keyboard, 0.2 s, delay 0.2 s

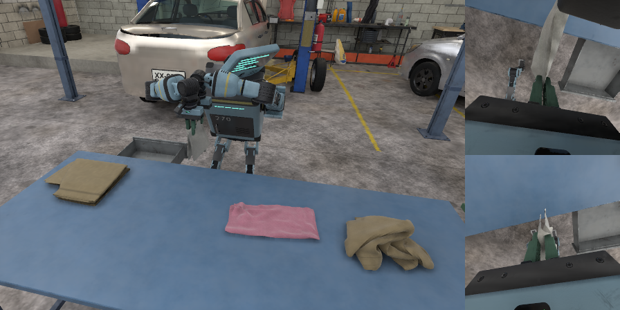R -176 568 1154, 0 100 0, -98 0 22, 10. L -146 568 1280, 1 100 1, -98 1 21, 4. Base. Camera 1588, 1 51 86, 100 -2 0

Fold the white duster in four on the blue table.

R> x4 L> z2 B 29 27 0.1
